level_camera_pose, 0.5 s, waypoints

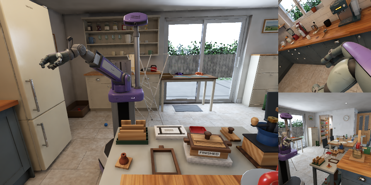R -462 42 706, 17 37 -92, -98 11 -13, 51, tips 15 14 122, 23 80 123, 6 78 123, -8 32 78, -18 32 71. Base. Camera 458, -1 28 96, 100 2 0
R385510427517537408402511487051t500500500i500500500m500500500r500500500l500500500 B500500500

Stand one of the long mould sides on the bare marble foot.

R402526414521564426405495470038t500506500i500488500m500492499r500499499
